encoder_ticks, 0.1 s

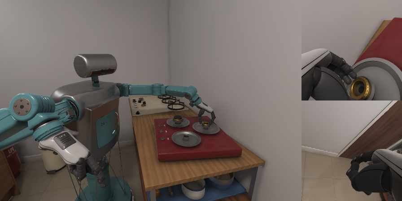R joints 124 102 -81 130 -97 85 -144, 403 -440 233, 0 0 -100, 99 -17 0, 0, tips 32 78 95, 29 110 121, 5 40 64. L joints 99 29 -83 62 58 -67 48, 736 247 112, 0 0 -100, -98 -19 0, 45, tips 15 -15 125, 21 -76 126, 4 -74 125. Torso joints 195. Base. Camera 685 -654 529, -32 90 -29, 94 32 -5
3459,3210,1126,3523,945,3018,410,0,32,78,95,29,110,121,5,40,64,3179,2383,1108,2749,2707,1289,2590,45,15,-15,125,21,-76,126,4,-74,125,195,0,0,2048

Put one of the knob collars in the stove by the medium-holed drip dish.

3459,3210,1127,3523,945,3018,410,0,32,78,95,29,110,121,5,40,64,3196,2436,1115,2833,2698,1231,2652,55,15,-11,125,21,-82,126,4,-83,125,195,0,0,2048
